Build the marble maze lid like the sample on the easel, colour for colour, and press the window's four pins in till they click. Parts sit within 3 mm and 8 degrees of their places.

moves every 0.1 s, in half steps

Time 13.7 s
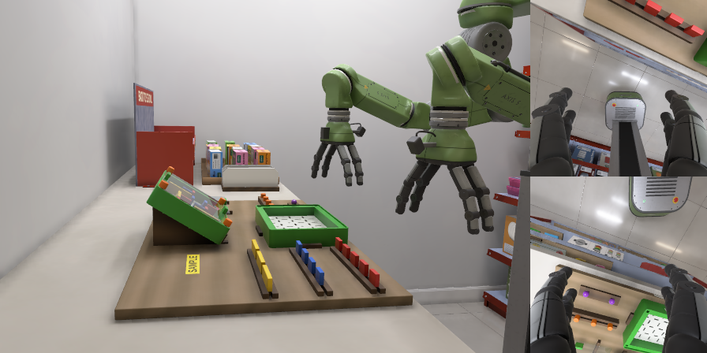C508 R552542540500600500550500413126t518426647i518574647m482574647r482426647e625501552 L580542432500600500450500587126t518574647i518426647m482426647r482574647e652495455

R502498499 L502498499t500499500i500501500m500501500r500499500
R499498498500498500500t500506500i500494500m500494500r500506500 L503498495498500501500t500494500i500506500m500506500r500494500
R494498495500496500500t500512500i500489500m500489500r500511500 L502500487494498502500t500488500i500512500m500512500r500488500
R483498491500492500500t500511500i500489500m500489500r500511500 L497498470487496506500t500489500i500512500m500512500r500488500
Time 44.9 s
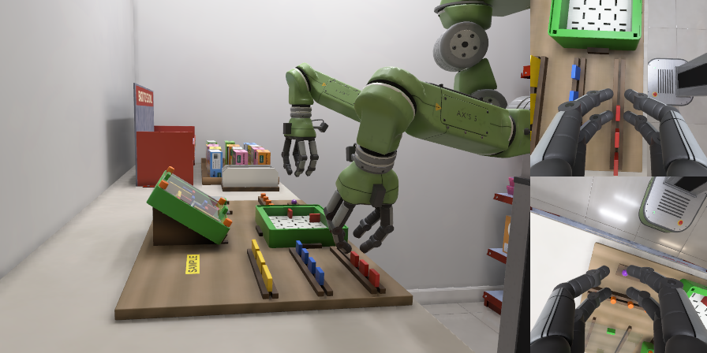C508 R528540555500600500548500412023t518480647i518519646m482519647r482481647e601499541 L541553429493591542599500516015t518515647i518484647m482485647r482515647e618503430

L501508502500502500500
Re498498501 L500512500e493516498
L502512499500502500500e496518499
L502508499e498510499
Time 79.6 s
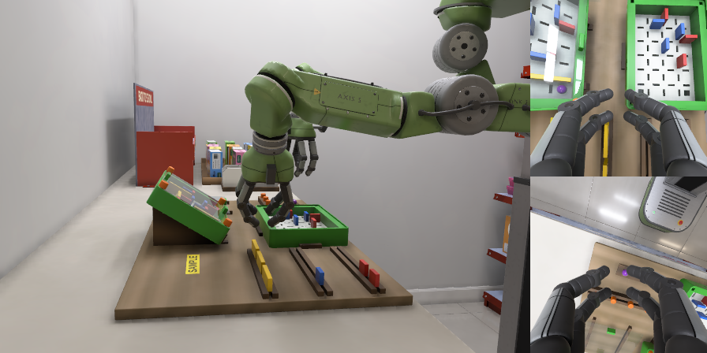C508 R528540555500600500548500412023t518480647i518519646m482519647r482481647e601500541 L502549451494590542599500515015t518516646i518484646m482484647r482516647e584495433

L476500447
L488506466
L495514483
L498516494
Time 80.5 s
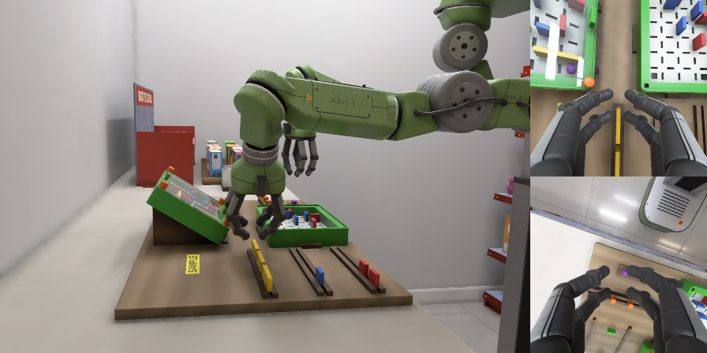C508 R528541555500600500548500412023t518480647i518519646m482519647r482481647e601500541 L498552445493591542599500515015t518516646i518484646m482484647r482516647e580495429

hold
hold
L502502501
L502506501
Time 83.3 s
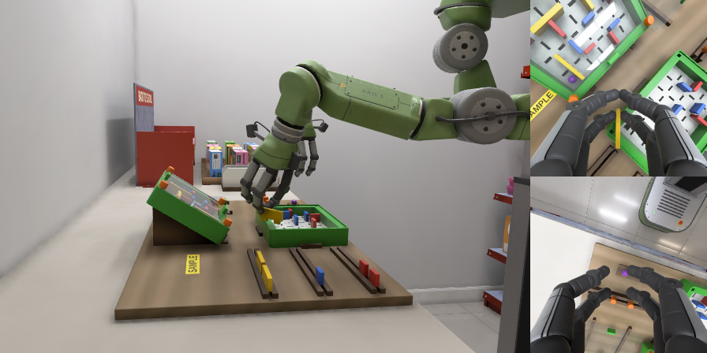C508 R528540555500600500548500412023t518480647i518519646m482519647r482481647e601499541 L501545467466591525559500581000t518507646i518494646m482490647r482509647e598500443

L514500569501428502500
L514498569501430502500
L514498561501436502500
L513500550500444500500
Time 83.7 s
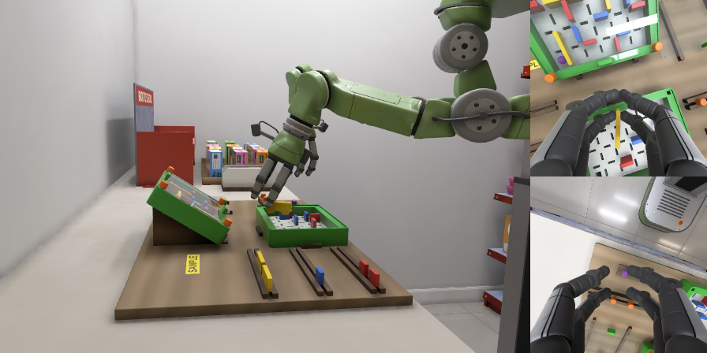C508 R528541555500600500548500412023t518480647i518519646m482519647r482481647e601500541 L503545481458590504511501599000t518507646i518494646m482490647r482509647e602499453

L511500538502456499500
L509502529502468499500
L506512515500482500500
L506518505500492500500
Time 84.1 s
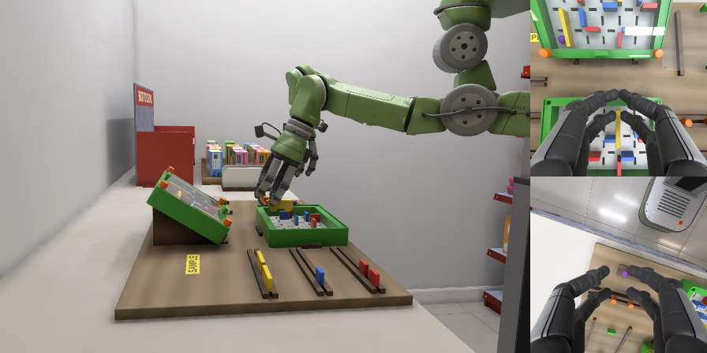C508 R528541555500600500548500412023t518480647i518519646m482519647r482481647e601500541 L504546488458591494487500599000t518507646i518494646m482490647r482509647e600497459

L502516501
L502510499
L501504498
hold
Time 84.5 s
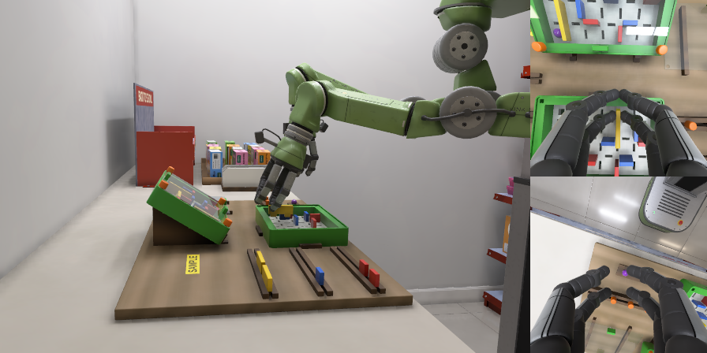C508 R528541555500600500548500412023t518480647i518519646m482519647r482481647e601500541 L505550488458591493485500599000t518507646i518494646m482490647r482509647e600498459

hold
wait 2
L504500499
L506504498
L504508499
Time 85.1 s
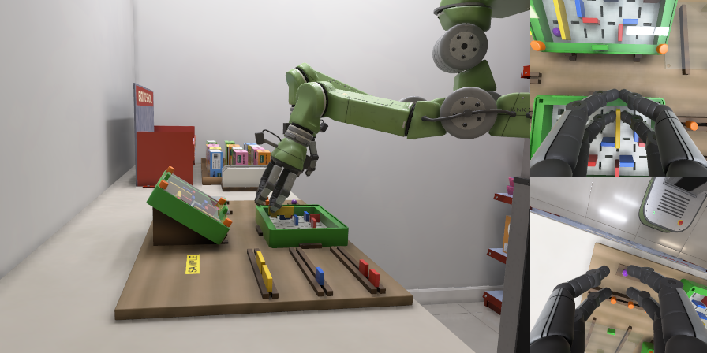C508 R528541555500600500548500412023t518480647i518519646m482519647r482481647e601500541 L505550488458591493485500599000t518507646i518494646m482490647r482509647e601499459

L502512499
L502514499
L504512499
L503508497
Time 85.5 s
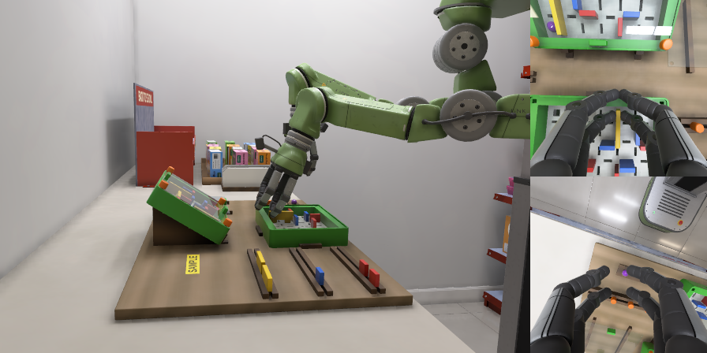C508 R528541555500600500548500412023t518480647i518519646m482519647r482481647e601500541 L505553488458591493485500599000t518507646i518494646m482490647r482509647e601500459

L503506497
hold
hold
L502498499
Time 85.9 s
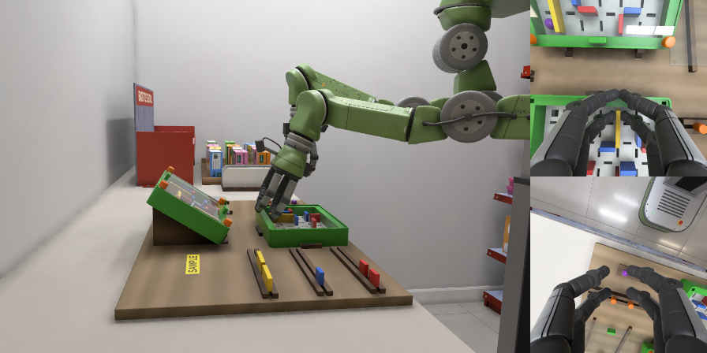C508 R528541555500600500548500412023t518480647i518519646m482519647r482481647e601500541 L505554488458591493485500599000t518507646i518494646m482490647r482509647e601500459

hold
hold
L501500498
L501502498r500494497
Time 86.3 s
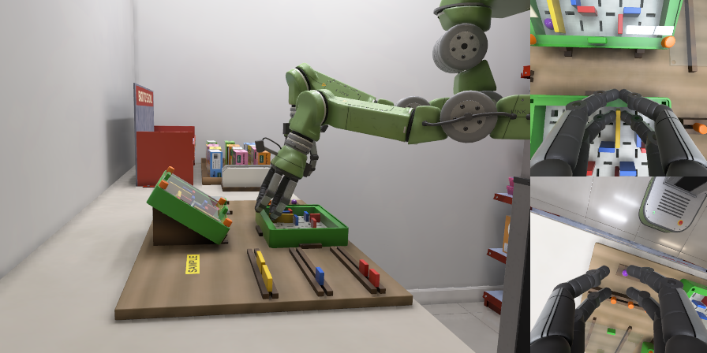C508 R528541555500600500548500412023t518480647i518519646m482519647r482481647e601500541 L505554488458591493485500599000t518507646i518494646m482490647r482509647e601500459

Lt500501500i500500499m500504498r500496498
L504500499t500504500i500496500m500499499r500501499
Lt500507501i500493501m500496500r500504500
Lm500496500r500504500
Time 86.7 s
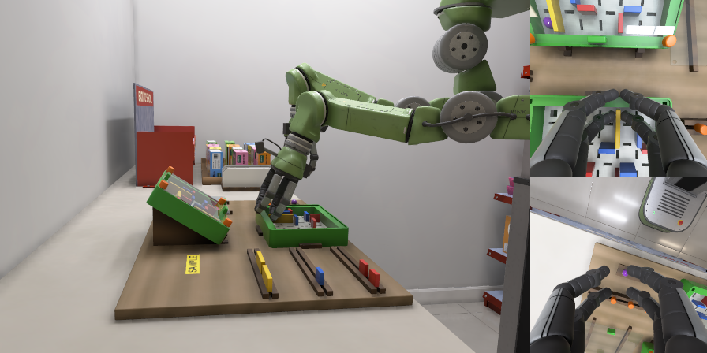C508 R528541555500600500548500412023t518480647i518519646m482519647r482481647e601500541 L505555488458591493485500599004t518510646i518491646m482489647r482511647e601500459

Lr500504500
L502496499r500502500
L501488498
L501478498t500502500i500498500m500498500r500501500
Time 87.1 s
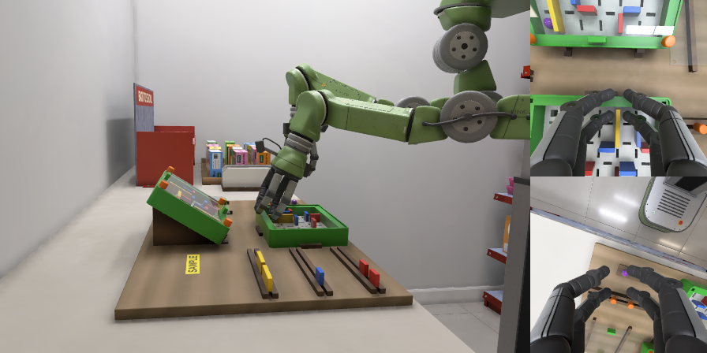C508 R528541555500600500548500412023t518480647i518519646m482519647r482481647e601500541 L505554488458591493485500599011t518514647i518487647m482486647r482514647e601500459

L504470499
L503470497500502500500i500498500
L502480491500506500500
L501492481500512500500
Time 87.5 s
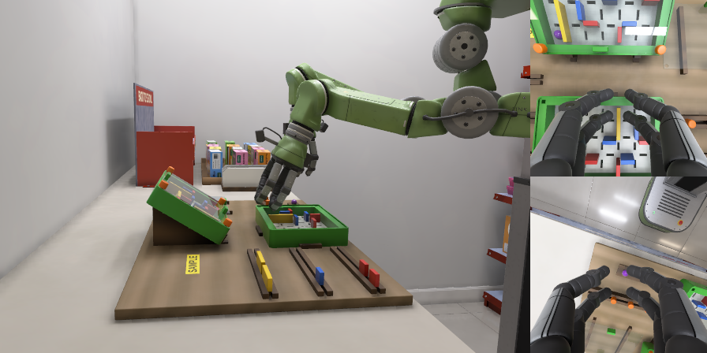C508 R528541555500600500548500412023t518480647i518519646m482519647r482481647e601500541 L505549488458591494487500599014t518515647i518485647m482484647r482515647e601498458

L499500467500522500500
L497500453500532500500
L495498435500546500500
L495498420500558500500
